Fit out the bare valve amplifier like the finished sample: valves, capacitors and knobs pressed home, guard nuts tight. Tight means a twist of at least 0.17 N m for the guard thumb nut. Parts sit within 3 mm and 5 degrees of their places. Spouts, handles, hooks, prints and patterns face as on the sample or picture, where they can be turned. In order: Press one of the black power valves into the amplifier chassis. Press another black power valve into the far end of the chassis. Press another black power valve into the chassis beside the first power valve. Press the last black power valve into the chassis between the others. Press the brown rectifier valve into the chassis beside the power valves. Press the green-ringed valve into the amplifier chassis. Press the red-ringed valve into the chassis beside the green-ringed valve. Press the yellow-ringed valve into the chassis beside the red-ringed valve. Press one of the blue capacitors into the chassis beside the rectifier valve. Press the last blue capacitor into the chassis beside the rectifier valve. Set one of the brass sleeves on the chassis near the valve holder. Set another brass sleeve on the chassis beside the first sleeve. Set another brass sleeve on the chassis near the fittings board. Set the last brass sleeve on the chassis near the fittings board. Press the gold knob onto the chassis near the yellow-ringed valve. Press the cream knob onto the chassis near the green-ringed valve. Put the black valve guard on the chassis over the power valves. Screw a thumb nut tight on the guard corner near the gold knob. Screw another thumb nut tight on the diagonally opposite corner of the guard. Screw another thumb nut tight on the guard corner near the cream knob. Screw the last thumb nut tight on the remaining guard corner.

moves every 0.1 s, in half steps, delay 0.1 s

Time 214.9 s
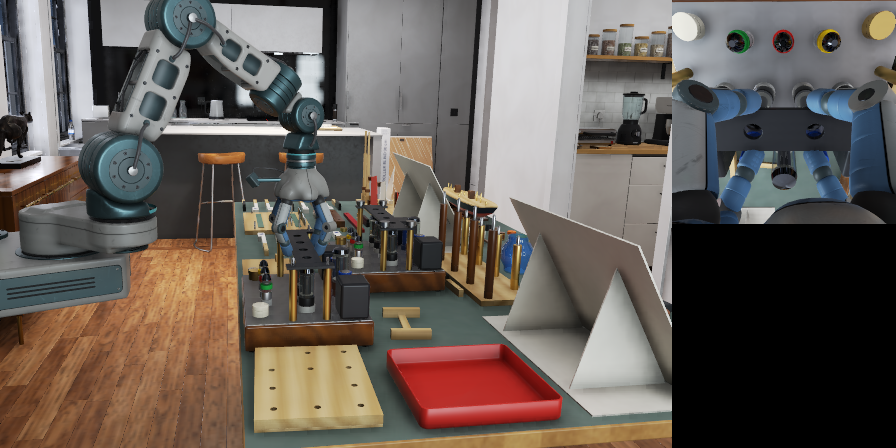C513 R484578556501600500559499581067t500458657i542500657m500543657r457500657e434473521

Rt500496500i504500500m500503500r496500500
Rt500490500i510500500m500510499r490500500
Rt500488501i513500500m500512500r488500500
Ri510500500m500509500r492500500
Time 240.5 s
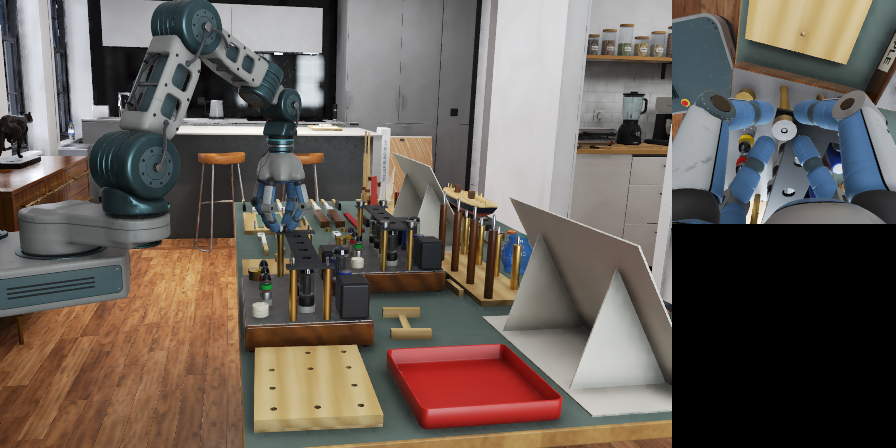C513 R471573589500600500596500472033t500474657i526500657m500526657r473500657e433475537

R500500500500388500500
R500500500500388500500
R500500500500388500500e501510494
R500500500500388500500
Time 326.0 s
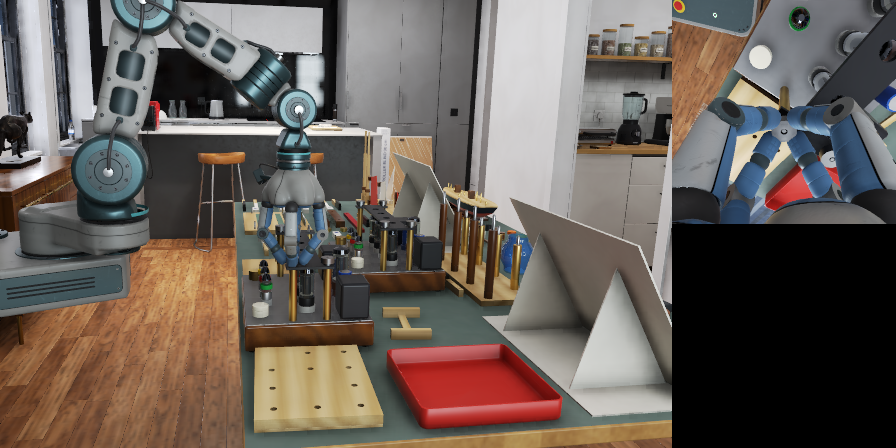C513 R482574520500600500599500490017t500483657i518500657m500518657r482500656e424469505

R500498502500610500500
R500498502500608500500e499498504
R500500500500608500500
R500498500500610500500
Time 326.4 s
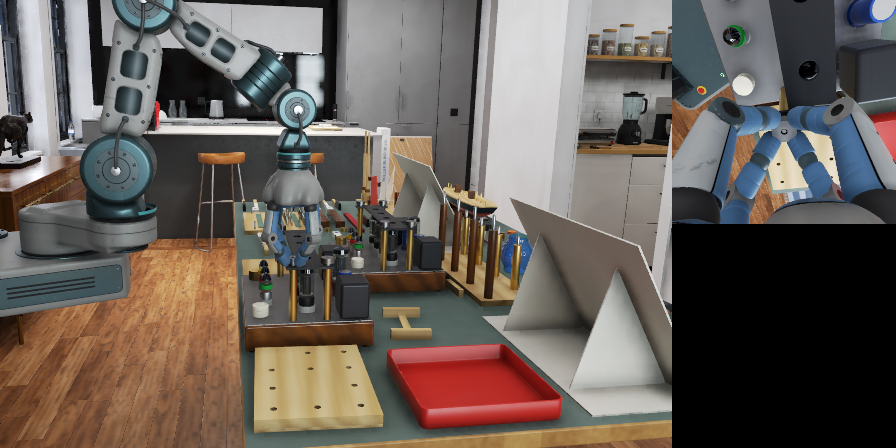C513 R482574520500600500562500422017t500483657i518500657m500518657r482500656e424468507

R500498500500610500500
R500498500500608500500
R500498500500608500500
R500500500500610500500e498500510
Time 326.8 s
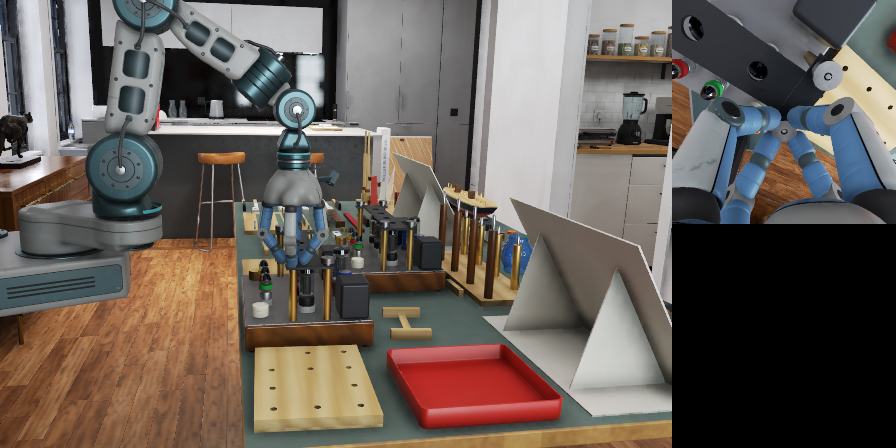C513 R482574520500600500487500401017t500483657i518500657m500518657r482500656e424468510

R500500500500610500500
R500498500500602500500
R500498502500564500500
R500498502500524500500
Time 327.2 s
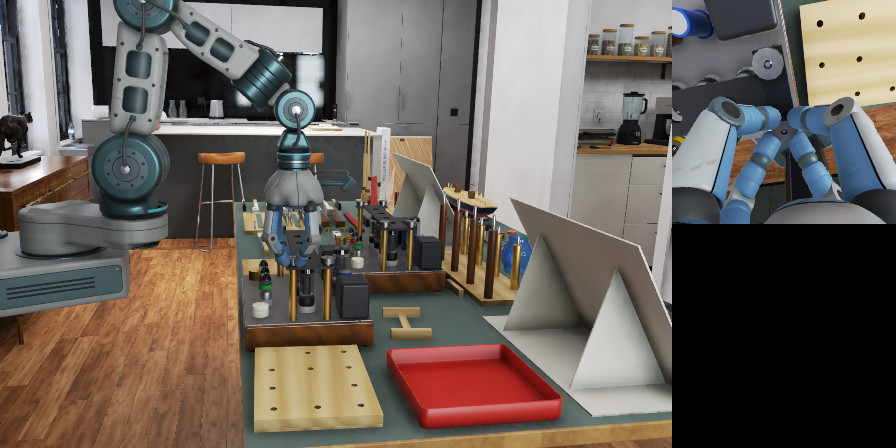C513 R482574520500600500421500439017t500483657i518500657m500518657r482500656e424467513

hold
Rt500520489i469500480m501468479r529500481
Rt500513494i479500489m501478488r519500490
Rt500505498i493500497m500492497r507500497
Rt500499500i501500500m500501500r499500500
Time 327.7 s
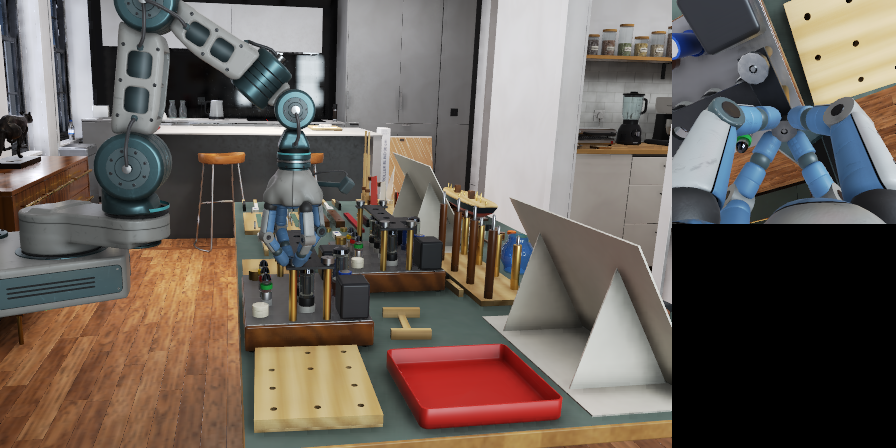C513 R482574520500600500415500448018t500482657i519500658m500519658r482500657e424467513

R500500500t500497500i503500500m500503500r497500500
Rt500496499i504500499m500505499r495500499
Rt500493499i506500499m500507499r492500500
Rt500494500r495500501
Rt500497501i503500500m500503500r497500501
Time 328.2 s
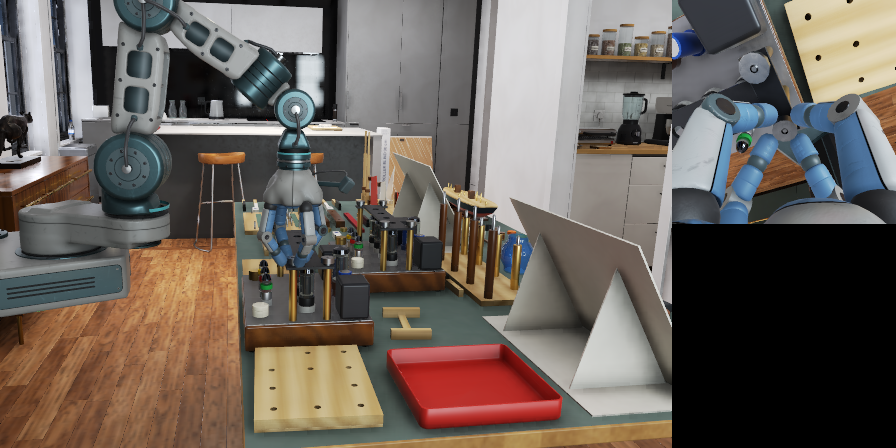C513 R482574520500600500415500447028t500477657i523500657m500524657r477500657e424467513

R500500500500494500500
R500498500500456500500
R500498500500416500500
R500498500500396500500
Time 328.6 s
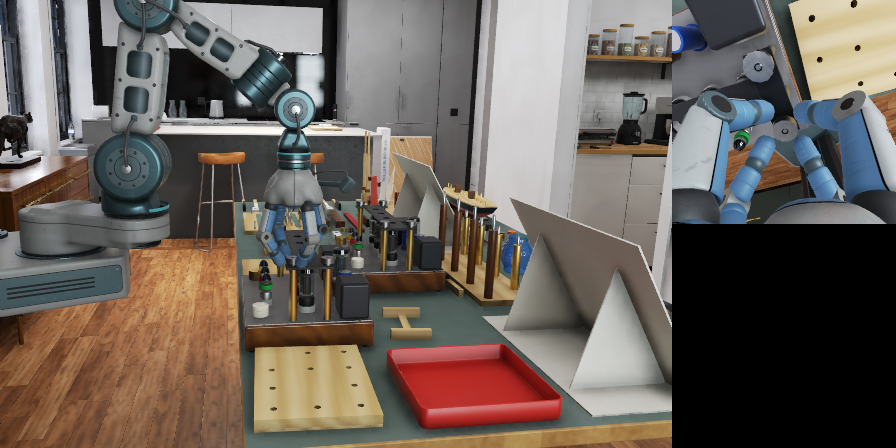C513 R482574520500600500422500437034t500474658i526500657m500527657r474500657e423467513

R500500500500390500500e501500480
R500500500500390500500
R499500498500392500500
R500500500500392500500
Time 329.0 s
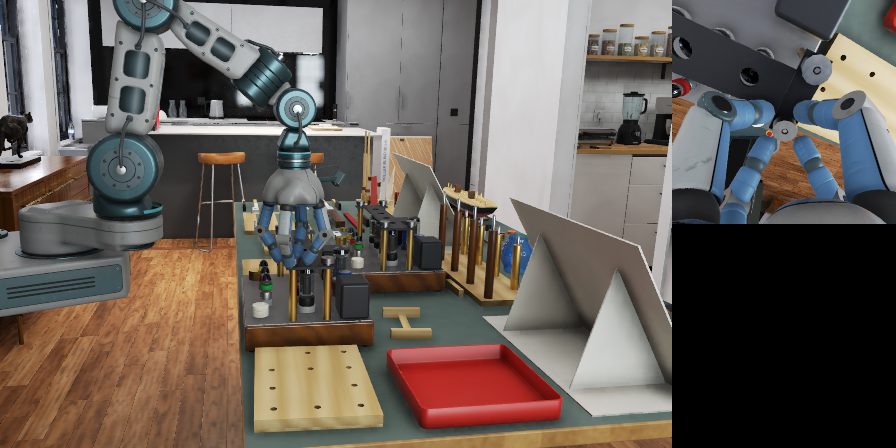C513 R482574520500600500490500401034t500474658i526500657m500527657r474500657e424468509

R500500502500390500500
R500500500500390500500
R500500500500392500500
R500500500500392500500
